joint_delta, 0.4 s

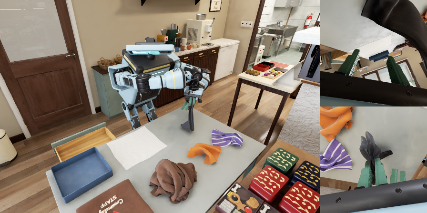R joints 126 8 -88 65 99 -98 122, 570 -25 1060, -1 1 -100, -89 -45 0, 8. L joints 90 49 -76 117 98 -44 112, 443 53 943, 5 -79 -61, 81 -32 49, 60. Torso joints 424. Base. Camera 1190 -839 1649, -65 56 -51, 65 76 0

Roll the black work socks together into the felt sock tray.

R499500500500500501501498 L506494469474597731624500 B500500500
